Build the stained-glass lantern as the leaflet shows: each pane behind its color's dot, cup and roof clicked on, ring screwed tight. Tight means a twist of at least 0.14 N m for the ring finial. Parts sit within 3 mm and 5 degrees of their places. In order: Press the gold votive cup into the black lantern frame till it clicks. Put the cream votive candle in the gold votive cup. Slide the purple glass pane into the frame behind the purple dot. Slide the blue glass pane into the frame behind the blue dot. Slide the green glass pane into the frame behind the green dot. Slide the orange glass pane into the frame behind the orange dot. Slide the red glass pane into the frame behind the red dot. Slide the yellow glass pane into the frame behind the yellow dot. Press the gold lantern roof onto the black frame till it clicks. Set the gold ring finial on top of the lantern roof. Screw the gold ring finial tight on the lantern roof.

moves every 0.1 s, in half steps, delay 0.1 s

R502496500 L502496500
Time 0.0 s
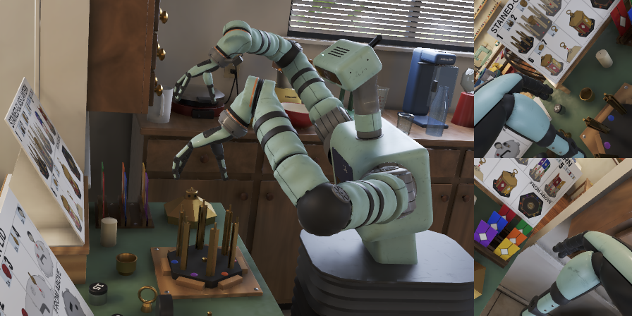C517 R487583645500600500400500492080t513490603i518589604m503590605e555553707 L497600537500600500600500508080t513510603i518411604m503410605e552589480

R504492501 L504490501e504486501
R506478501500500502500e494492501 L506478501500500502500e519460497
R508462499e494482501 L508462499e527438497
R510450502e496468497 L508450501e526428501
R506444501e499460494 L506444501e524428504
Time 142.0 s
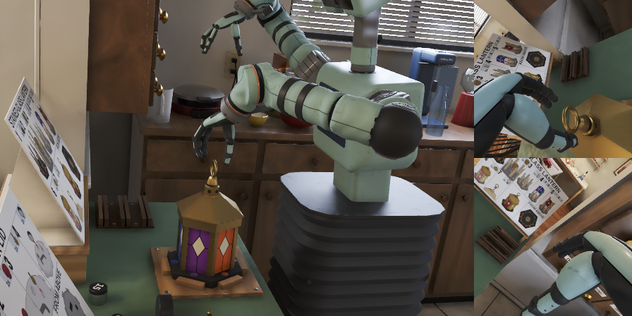C517 R502550655500600500402500478080t513490603i518589604m503590605e540526731 L503592547501600500583499444050t513493605i518430605m504429605e577553486

hold
L503496499500500500500
hold
L504498501t500498500i500503500m500503500
Lt500493500i500509500m500508500
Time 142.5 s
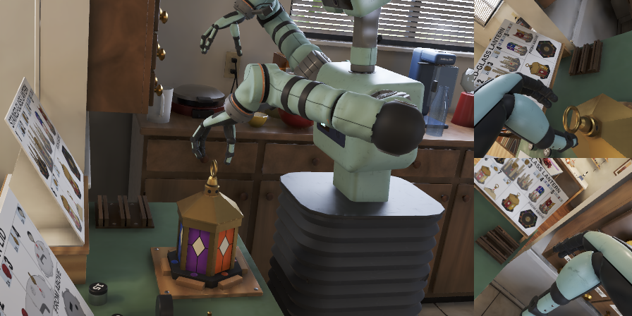C517 R502550655500600500402500478080t513490603i518589604m503590605e540526731 L503592547500600500587500451050t513493605i518430605m504429605e578552486

Lt500489500i500512500m500512500
Lt500489500i500507500m500511500
Lt500496500i500505500m500505500
Lt500496500m500503500
L502496501t500497499i500503499m500502499
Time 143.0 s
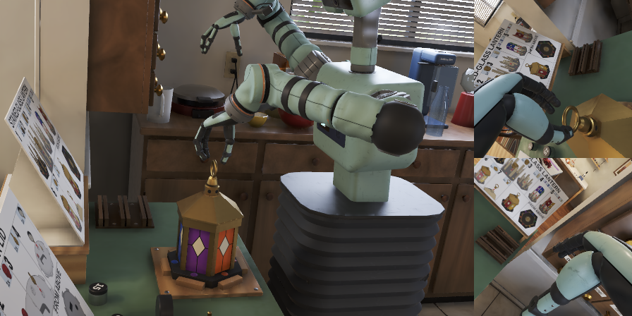C517 R502550655500600500402500478080t513490603i518589604m503590605e540526731 L503592547500600500587500451028t513482605i518441605m504441605e578552486

Lt501489497i500508498m500505498
Lt500498500i500501500m499500500
Lm500499501
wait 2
Li500499500
hold
L502500501
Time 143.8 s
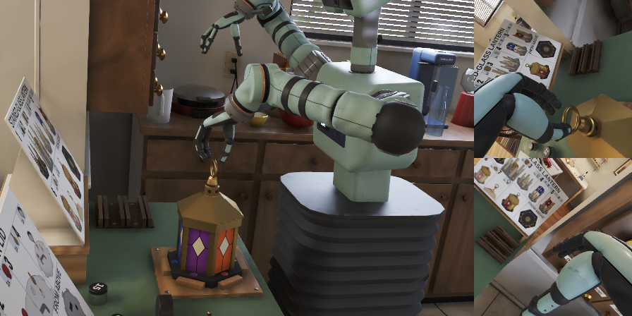C517 R502550655500600500402500478080t513490603i518589604m503590605e540526731 L503592547500600500587500451023t513479605i518443605m504443606e578552486

L504510501
L504520501498502499500
L502524501498516499500
L502524501500534500500
L502514501500556500500
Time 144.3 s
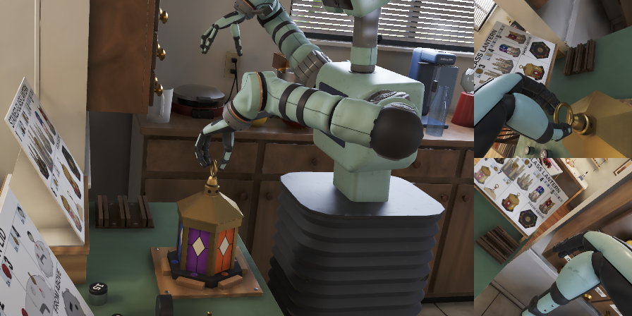C517 R502550655500600500402500478080t513490603i518589604m503590605e540526731 L503597547501600500580499440023t513479605i518442605m504443606e577555485

L502502501500574500500
L501498503500582500500
L501498503500584500500
L501498503500584500500
L501498503500582500500
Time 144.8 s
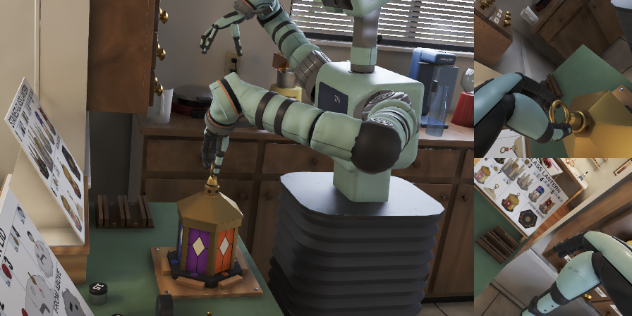C517 R502550655500600500402500478080t513490603i518589604m503590605e540526731 L503598547500600500525500403024t513479605i518442605m504443606e570561487

L503498503500582500500
L503494503500576500500i500501501
L501484503
L502474501498500499500i500502500
L504468499497478501500t499500499
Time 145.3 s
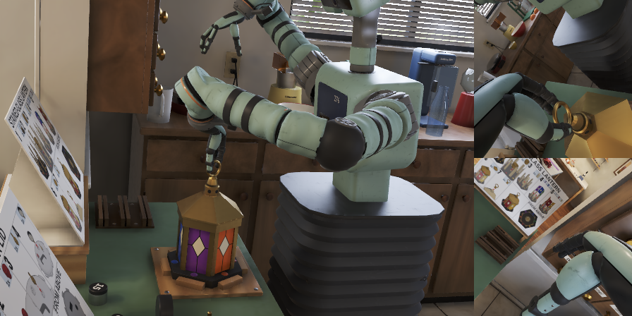C517 R502550655500600500402500478080t513490603i518589604m503590605e540526731 L502595548500600500471500404024t513479605i518442606m504443606e557563494

L504472499497462501500i500500499
L503482499500436500500
L503492499500412500500
L503498497500402500500
L503498497502400501500
